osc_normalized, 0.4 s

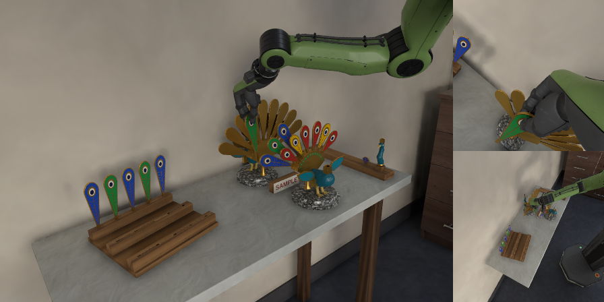R 435 -458 1042, -9 -19 -98, 69 -72 8, 0, tips 15 40 125, 23 55 125, 6 54 126, -10 36 64. Base. Camera 370 465 1317, 14 -92 -37, -99 -12 -6

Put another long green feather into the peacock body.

[-0.002, 0.000, -0.001, 0.000, 0.000, 0.000, 1.00, 0.000, 0.000, 0.000, 0.000, 0.000, 0.000, 0.000, 0.000, 0.000, 0.000, 0.000, 0.000, -0.142, 0.010, -0.231]
